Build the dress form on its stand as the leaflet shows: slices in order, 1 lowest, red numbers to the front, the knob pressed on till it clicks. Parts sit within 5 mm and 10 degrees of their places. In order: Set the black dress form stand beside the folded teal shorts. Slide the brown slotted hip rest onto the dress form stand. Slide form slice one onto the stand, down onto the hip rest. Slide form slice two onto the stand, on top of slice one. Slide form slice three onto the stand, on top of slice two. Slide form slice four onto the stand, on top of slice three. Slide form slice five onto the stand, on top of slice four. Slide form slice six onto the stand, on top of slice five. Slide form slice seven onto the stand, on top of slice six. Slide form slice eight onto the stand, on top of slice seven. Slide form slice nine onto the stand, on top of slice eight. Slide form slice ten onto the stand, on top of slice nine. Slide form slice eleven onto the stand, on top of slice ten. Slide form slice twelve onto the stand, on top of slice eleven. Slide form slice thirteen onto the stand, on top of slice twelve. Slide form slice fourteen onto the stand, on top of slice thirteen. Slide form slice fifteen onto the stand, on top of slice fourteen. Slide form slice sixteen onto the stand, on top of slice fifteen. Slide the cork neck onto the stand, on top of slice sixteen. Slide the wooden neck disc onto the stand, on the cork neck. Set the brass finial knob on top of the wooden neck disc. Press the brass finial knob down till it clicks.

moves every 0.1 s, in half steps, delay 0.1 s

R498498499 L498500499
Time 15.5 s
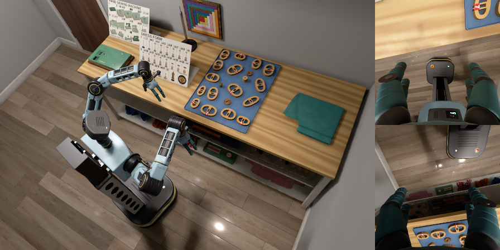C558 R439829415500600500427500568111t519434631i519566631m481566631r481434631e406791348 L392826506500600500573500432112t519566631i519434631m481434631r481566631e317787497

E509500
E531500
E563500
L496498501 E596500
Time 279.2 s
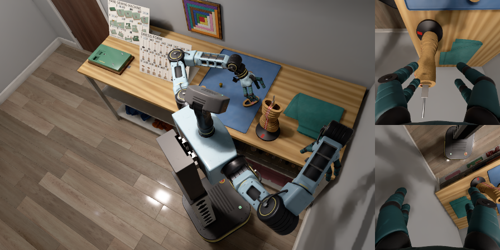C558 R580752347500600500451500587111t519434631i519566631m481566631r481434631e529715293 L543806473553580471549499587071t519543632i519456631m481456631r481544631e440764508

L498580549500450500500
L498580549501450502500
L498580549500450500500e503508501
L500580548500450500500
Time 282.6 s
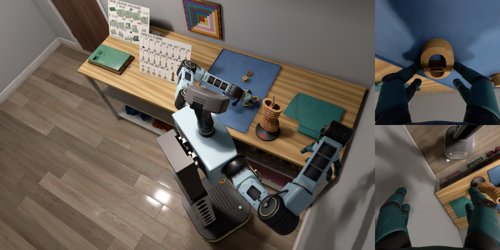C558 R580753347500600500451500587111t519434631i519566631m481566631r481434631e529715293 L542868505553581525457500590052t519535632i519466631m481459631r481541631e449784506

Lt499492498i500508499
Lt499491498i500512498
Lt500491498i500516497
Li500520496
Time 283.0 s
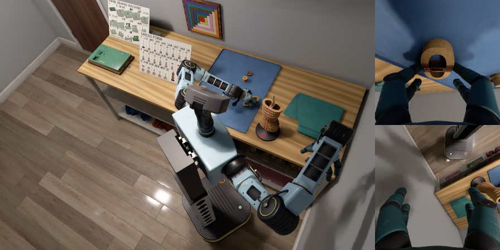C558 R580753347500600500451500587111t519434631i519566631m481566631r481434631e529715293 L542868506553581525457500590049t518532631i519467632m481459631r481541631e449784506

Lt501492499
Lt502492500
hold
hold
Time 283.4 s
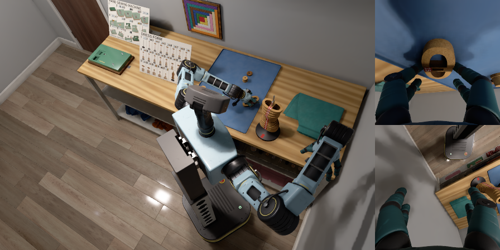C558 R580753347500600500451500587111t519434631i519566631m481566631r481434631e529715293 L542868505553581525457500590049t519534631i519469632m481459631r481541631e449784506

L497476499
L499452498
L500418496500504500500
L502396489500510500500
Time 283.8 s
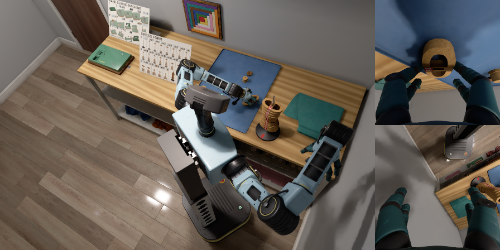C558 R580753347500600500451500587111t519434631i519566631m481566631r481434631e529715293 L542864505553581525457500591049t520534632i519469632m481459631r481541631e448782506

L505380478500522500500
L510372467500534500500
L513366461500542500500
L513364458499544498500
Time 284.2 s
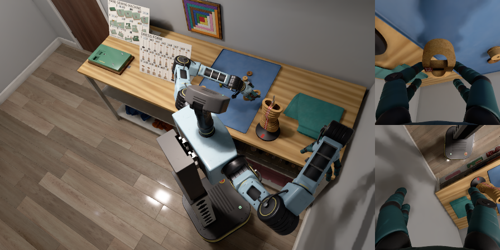C558 R580753347500600500451500587111t519434631i519566631m481566631r481434631e529715293 L543845502555581519469499595049t520534632i519469632m481459631r481541631e443776507

L512364456499546498500e482456502
L514364455499546498500
L514364455500548500500
L514364455500548500500
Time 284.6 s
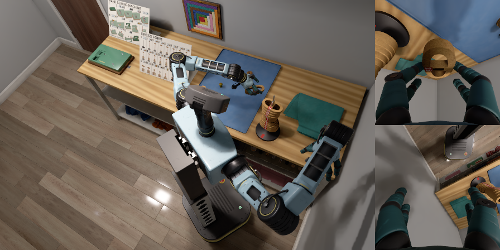C558 R580752347500600500451500587111t519434631i519566631m481566631r481434631e529715293 L546823495558581504493500600049t520534632i519470632m481459631r481541631e439769508

L514362455499548498500
L516362454499548498500
L516362454499548498500
L516362454499548498500
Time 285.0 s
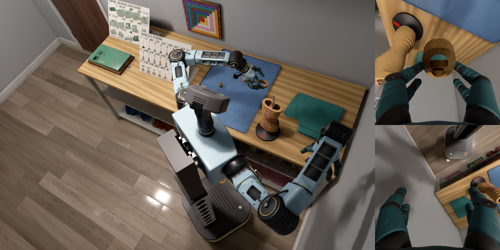C558 R580753347500600500451500587111t519434631i519566631m481566631r481434631e529715293 L548802488557581490519500598049t520534632i519470632m481459631r481541631e441765508

L515362453500548500500
L515366450500546500500e562460501
L519378438500546500500e574460497
L524394423499544498500
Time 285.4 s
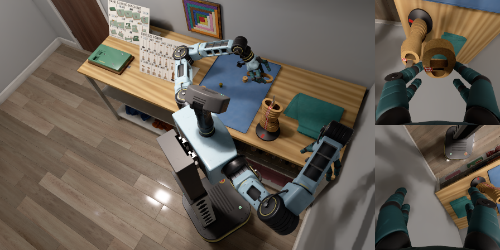C558 R580753347500600500451500587111t519434631i519566631m481566631r481434631e529715293 L551780480553581475543500590049t520534632i519470632m481459631r481541631e449760509

L528424403499538498500
L531454392499532498500
L532480387500526500500
L530496388500520500500
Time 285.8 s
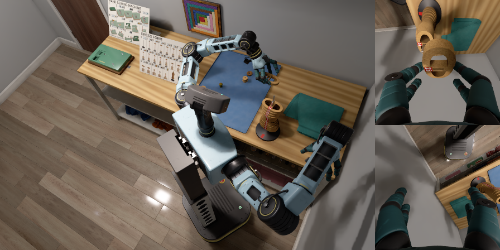C558 R580753347500600500451500587111t519434631i519566631m481566631r481434631e529715293 L556769465547581465561500579049t520534632i519470632m481459631r481541631e462755508

L524504408499516498500
L517506430499510498500
L509504459499506498500
hold
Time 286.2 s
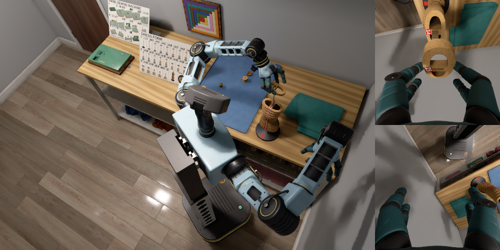C558 R580753347500600500451500587111t519434631i519566631m481566631r481434631e529715293 L560769451543581461568500574049t520534632i519470632m481459631r481541631e472753505

hold
hold
hold
L496514498499502498500
L497532495498504497500
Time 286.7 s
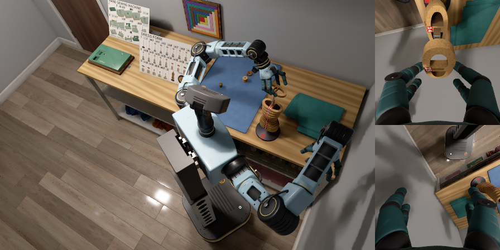C558 R580753347500600500451500587111t519434631i519566631m481566631r481434631e529715293 L561769449543581460568500573049t520534632i519470632m481459631r481541631e474753504

L497548495500504496500
L497556495500504496500
L495562496
L496566498
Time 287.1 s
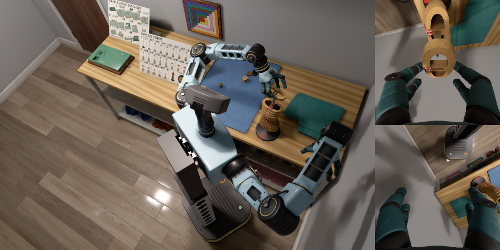C558 R580753347500600500451500587111t519434631i519566631m481566631r481434631e529715293 L561776448544580459570499572049t520534632i519470632m481459631r481541631e473757505

L496566498499500498500
L497562499e491520504
L497552499e492516503
L497544499e494508502
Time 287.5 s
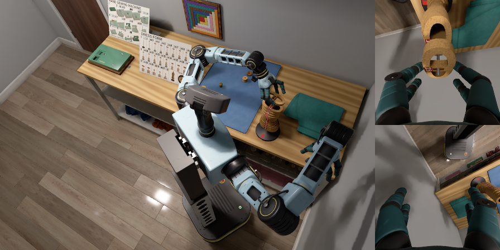C558 R580753347500600500451500587111t519434631i519566631m481566631r481434631e529715293 L560786448545579458570498572049t520534632i519470632m481459631r481541631e470761506

L497538499e497514502
L497536499e497514502
L497538499e498514501
L497538499
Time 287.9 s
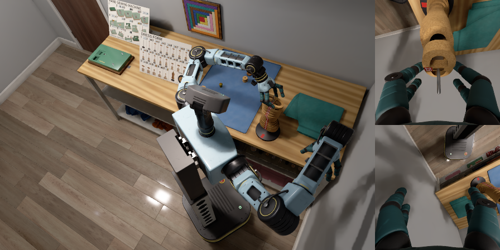C558 R580752347500600500451500587111t519434631i519566631m481566631r481434631e529715293 L560793448545579458570498572049t520535632i519470632m481459631r481541631e469763507

L499528498
hold
hold
hold
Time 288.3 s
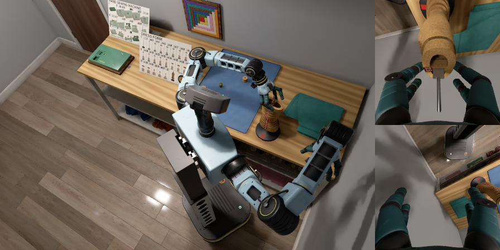C558 R580753347500600500451500587111t519434631i519566631m481566631r481434631e529715293 L560798448545579458570498572049t520535632i519470632m481459631r481541631e469765507

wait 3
L497498499t499499500i500501500
Lt500501500i500501500
L496496500t500502500i500498500m500498500r500502500
L495496503t500503500i500497500m500496500r500504500
L480490517m500499500r500501500
L463484535t500502500m500502500r500498500
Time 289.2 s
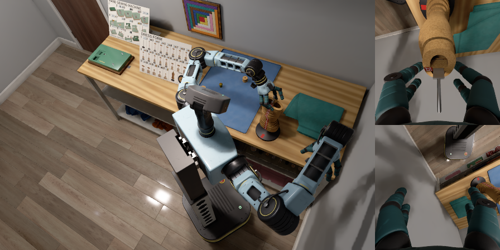C558 R580753347500600500451500587111t519434631i519566631m481566631r481434631e529715293 L560798448545579458570498572053t520537632i519467632m481458631r481542631e468765507

L438476559t500502500i500493500
L418472579500502500500t499502500
L403478593500508500500
L396492598501514502500t499501499i500498499
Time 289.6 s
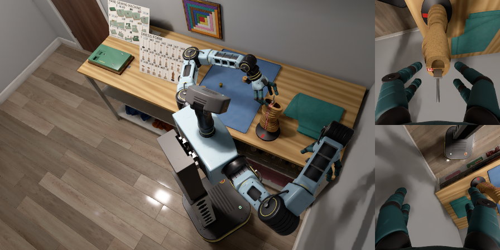C558 R580753347500600500451500587111t519434631i519566631m481566631r481434631e529715293 L553795456545579459570498572061t520540632i519462632m481459631r481541631e458764509

L395516596501524502500
L396540593501532502500
L398558589501540502500
L399566586501544502500
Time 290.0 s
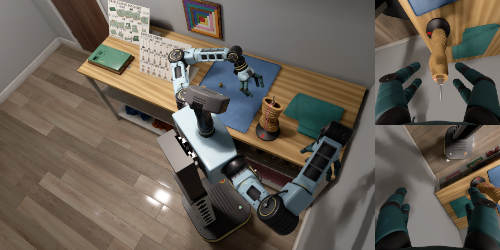C558 R580752347500600500451500587111t519434631i519566631m481566631r481434631e529715293 L536796472540579454577498564064t519540631i519460631m481460631r481540631e439764508

L400572585501544502500
L401574583501546502500
L401574583501546502500
L401574583502546503500
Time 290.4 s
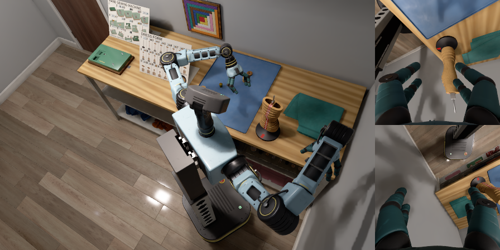C558 R580752347500600500451500587111t519434631i519566631m481566631r481434631e529715293 L520807485528580447590498544064t519540631i519460631m481460631r481540631e429765505

L401576583502546503500
L401576583502546503500
L401576583501546502500
L401576583501546502500
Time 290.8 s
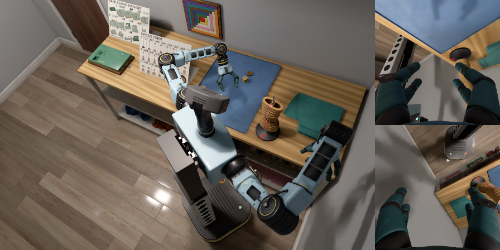C558 R580752347500600500451500587111t519434631i519566631m481566631r481434631e529715293 L505819498514580442598498520064t519540631i519460631m481460631r481540631e426765504

L401576583501546502500
L400576581502546503500
L400576581502546503500
L402574580504546502500
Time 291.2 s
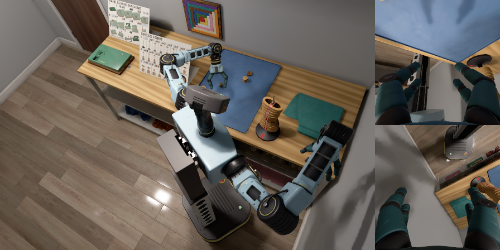C558 R580752347500600500451500587111t519434631i519566631m481566631r481434631e529715293 L489831512499580440600498496064t519540631i519460631m481460631r481540631e427767504

L402574580504546502500e530516509
L400576578504546502500
L408576576504542502500
L417574567504538502500
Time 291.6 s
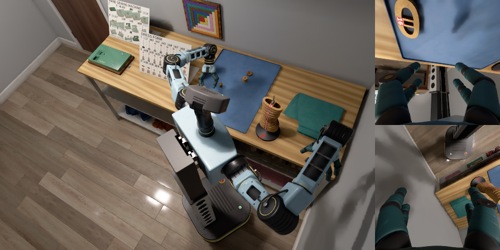C558 R580752347500600500451500587111t519434631i519566631m481566631r481434631e529715293 L473843525484581443596499471064t519540631i519460631m481460631r481540631e432770506

L434564552503530501500
L453552537503522501500
L472534520
hold
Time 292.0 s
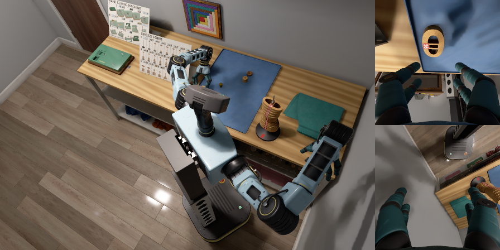C558 R580752347500600500451500587111t519434631i519566631m481566631r481434631e529715293 L462854534474581447589499455064t519540631i519460631m481460631r481540631e438775507

L494506502
hold
hold
hold
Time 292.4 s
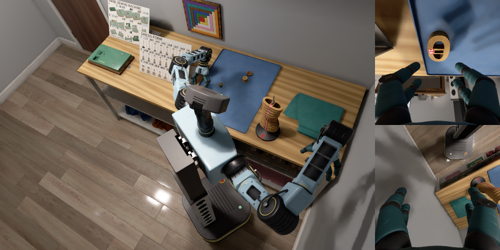C558 R580752347500600500451500587111t519434631i519566631m481566631r481434631e529715293 L460856536473581448588500453064t519540631i519460631m481460631r481540631e439776507

L497514492t500496500i500506500m500505500r500495500
L497528488499500503500t500484498i500524496m500524496r500476496
L497538488t500494500i500509499m500509499r500491499
L496540491t500501500i500497500m500498500r500502500
L498538494t500506501
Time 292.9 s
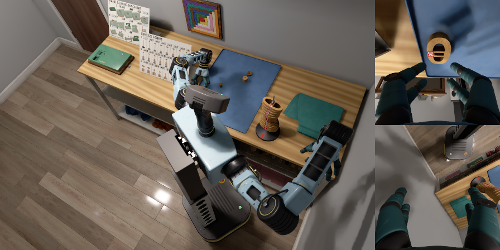C558 R580752347500600500451500587111t519434631i519566631m481566631r481434631e529715293 L460860535472581448588500453039t519530630i519474629m481473630r481526630e440777507

L498532497m500493501
L498522497
L501510497502500499500
L506504494
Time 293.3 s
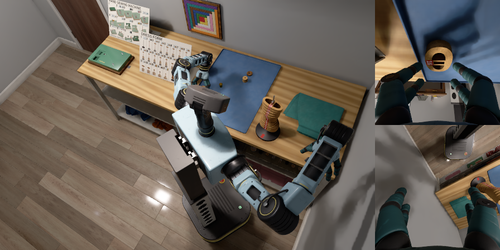C558 R580752347500600500451500587111t519434631i519566631m481566631r481434631e529715293 L459865534472580448588501453055t519536631i519465631m481465631r481535631e443780506

L512500492
L515498490
L517498489
L510502494
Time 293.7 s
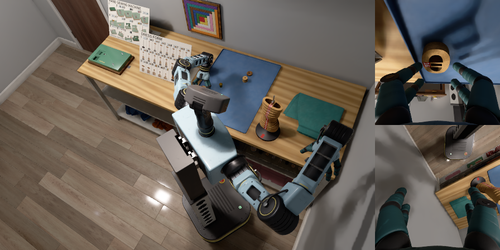C558 R580752347500600500451500587111t519434631i519566631m481566631r481434631e529715293 L461866533472581448588501453055t519536631i519464631m481464631r481536631e443781506

L504506500
L498510504
L496512505
L496508505
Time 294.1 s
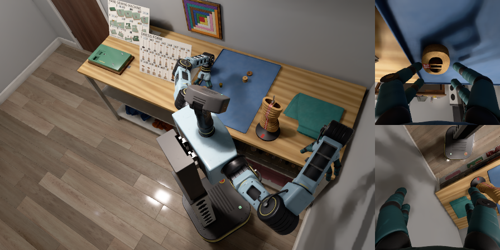C558 R580752347500600500451500587111t519434631i519566631m481566631r481434631e529715293 L462867533472581448588500453056t519536631i519464631m481464631r481536631e444781506

L498504501
hold
hold
hold
hold
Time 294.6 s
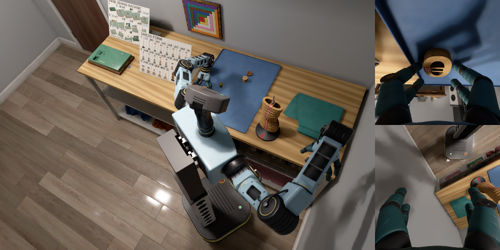C558 R580752347500600500451500587111t519434631i519566631m481566631r481434631e529715293 L462868534472581448588500453056t519536631i519464631m481464631r481536631e445782506

hold
L501498497
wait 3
Lt500494500i500508500
Li500511500
hold
Lt500497500i500507500
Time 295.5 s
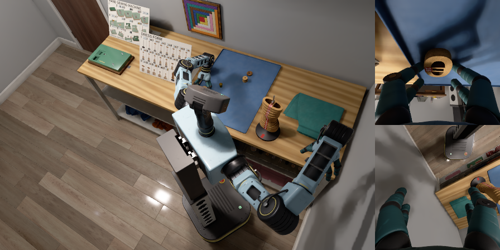C558 R580752347500600500451500587111t519434631i519566631m481566631r481434631e529715293 L462868534472581448588500453046t519532631i519470631m481464631r481536631e445782506

Lt500495500i500510500
Lt500493500i500514499
Lt499490500i500515499
Lt499488499i500517497
Lt499486497i500519495
Lt500485496i500518495
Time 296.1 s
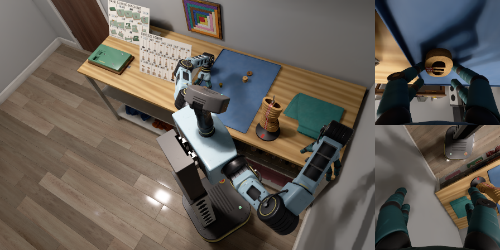C558 R580752347500600500451500587111t519434631i519566631m481566631r481434631e529715293 L462868534472581448588501453044t518531632i519472633m481464631r481536631e445782506

hold
hold
L496476498
L500452496
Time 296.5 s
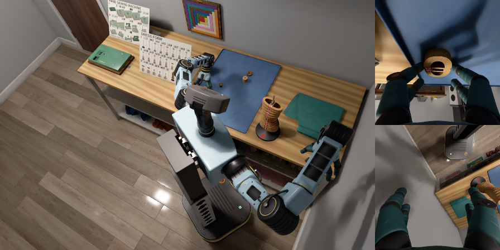C558 R580753347500600500451500587111t519434631i519566631m481566631r481434631e529715293 L462868534472581448588501453043t518530631i519470633m481464631r481536631e445782506

L510420489500494500500
L524402478500490500500
L544396457500480500500
L562398441499472498500
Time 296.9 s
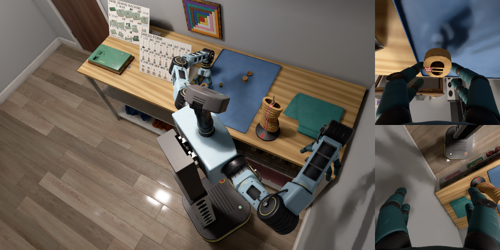C558 R580752347500600500451500587111t519434631i519566631m481566631r481434631e529715293 L464856532474581448590501456043t518529631i519470633m481464631r481536631e439776507

L574402431497468499500
L580404425497464499500
L583404423497464499500
L582406421497464499500
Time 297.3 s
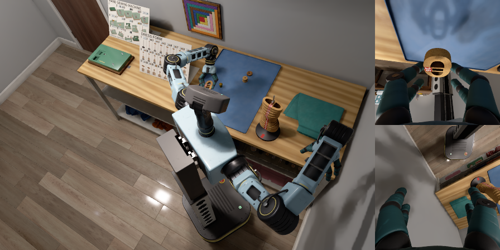C558 R580752347500600500451500587111t519434631i519566631m481566631r481434631e529715293 L476840522483581444596500472043t518529631i519470633m481464631r481536631e431770506

L582404421497464499500
L582406421497462499500
L583406423497462499500
L585406422497462499500
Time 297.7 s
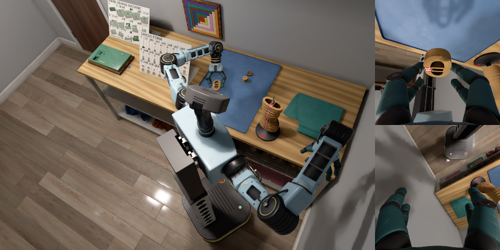C558 R580752347500600500451500587111t519434631i519566631m481566631r481434631e529715293 L490826510495582442600500491043t518529631i519470633m481464631r481536631e428767505

L585406422497464499500
L584406420497464499500
L584406420497464499500
L584406420497462499500
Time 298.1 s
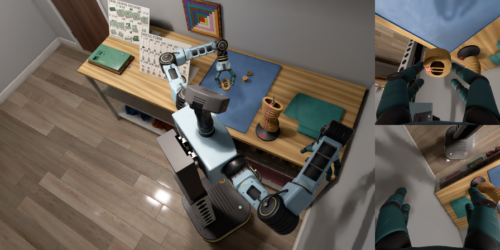C558 R580752347500600500451500587111t519434631i519566631m481566631r481434631e529715293 L504811498506581442599500511043t518529631i519470633m481464631r481536631e428765505

L584406420497462499500
Re500500500 L582406421497462499500e538488511
L582406421499464498500
L582406421499464498500
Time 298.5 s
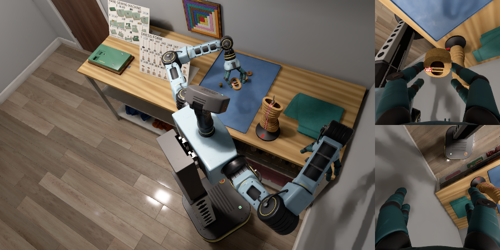C558 R580752347500600500451500587111t519434631i519566631m481566631r481434631e529715293 L518796486518581445595501531043t518529631i519470633m481464631r481536631e432764506

L582406421499464498500
L584406420498464497500
L586412419498464497500
L588422415498464497500
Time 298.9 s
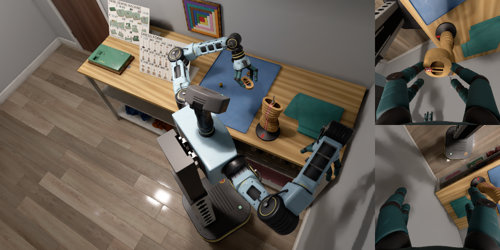C558 R580752347500600500451500587111t519434631i519566631m481566631r481434631e529715293 L532781474529581450587500549043t518529631i519470633m481464631r481536631e442761508

L591442413497466499500
L593462412497468499500e599470491
L592482415499472498500e596472486
L587498418499476498500e588474482
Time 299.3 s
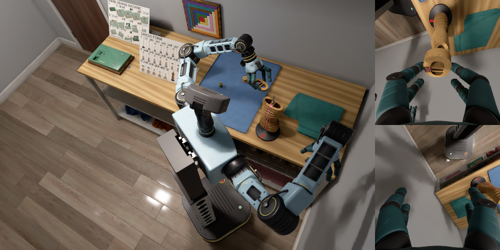C558 R580752347500600500451500587111t519434631i519566631m481566631r481434631e529715293 L547773460537581455576501564043t518529631i519470633m481464631r481536631e458757508

L573504432499480498500e574482481
L553506449499484498500
L531504471
hold
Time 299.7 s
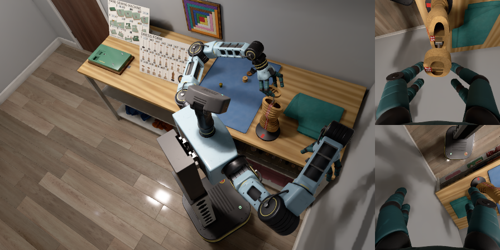C558 R580753347500600500451500587111t519434631i519566631m481566631r481434631e529715293 L559773450542581459569501572043t518529631i519470633m481464631r481536631e470754506

L504502495
hold
hold
hold
hold
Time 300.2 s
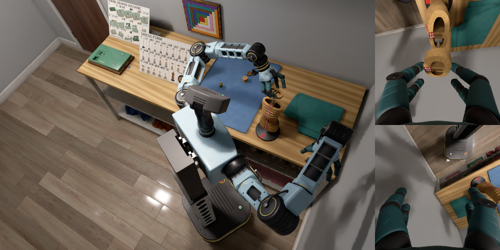C558 R580753347500600500451500587111t519434631i519566631m481566631r481434631e529715293 L560773449543581459568501573043t518529631i519470633m481464631r481536631e473753505

hold
L496498500
L494500502
hold
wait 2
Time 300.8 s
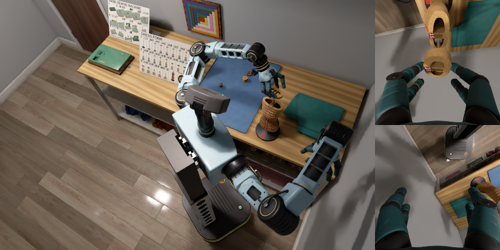C558 R580753347500600500451500587111t519434631i519566631m481566631r481434631e529715293 L560773449543581459568501573043t518529631i519470633m481464631r481536631e472753505

hold
L500516500498500501500
L503536501498500504500
L503554501
L500564500
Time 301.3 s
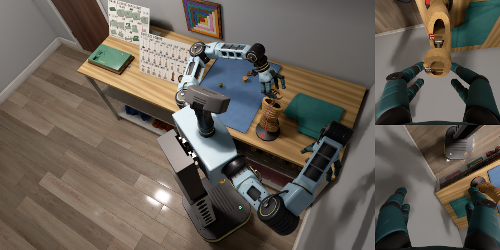C558 R580753347500600500451500587111t519434631i519566631m481566631r481434631e529715293 L560776449542581459568502573043t518529631i519470633m481464631r481536631e472754505

L497566499
L497564499
L497554499
L497544499
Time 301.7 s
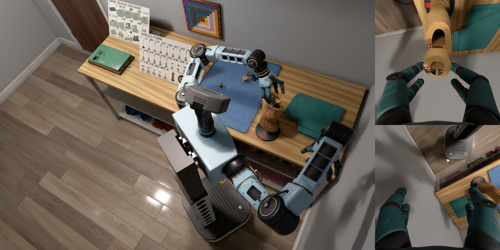C558 R580753347500600500451500587111t519434631i519566631m481566631r481434631e529715293 L560786449541581459568503573043t518529631i519470633m481464631r481536631e471759506

L497538499
L497532499
L497522499
L497512499
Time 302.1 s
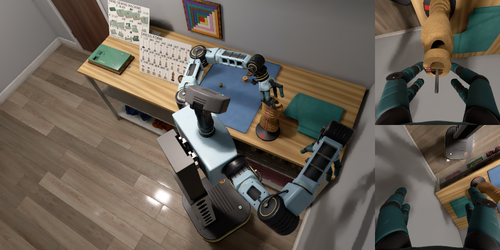C558 R580753347500600500451500587111t519434631i519566631m481566631r481434631e529715293 L560793449541581459568503573043t518529631i519470633m481464631r481536631e471761506

hold
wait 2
Lt500501500i500504499
L497498499t500501500i500501500
L497496502i500499500m500499500r500501500
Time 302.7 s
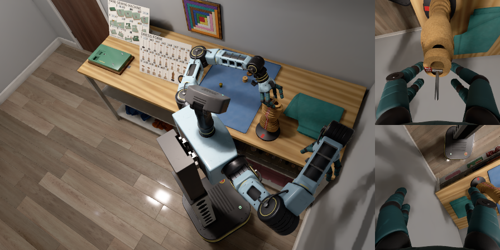C558 R580753347500600500451500587111t519434631i519566631m481566631r481434631e529715293 L560794449541581459568503573044t518530631i519469633m481464631r481536631e470762506

L493494504t500502500i500497500m500496500r500504500
L481490515t500504500i500495500m500494500r500506500
L465482530t500507500i500492499m500497500r500503500
L441474552i500494499m500501500r500499500
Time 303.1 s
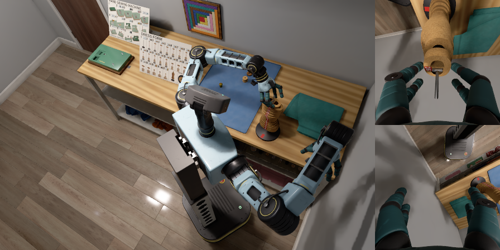C558 R580753347500600500451500587111t519434631i519566631m481566631r481434631e529715293 L560794450541581459568502573050t518533631i519466633m481462631r481539631e469762507

L423470573498498501500t501503500i500497499
L422484593499490503500i500500499
L430504606499480503500i500501499
L449534613502470503500
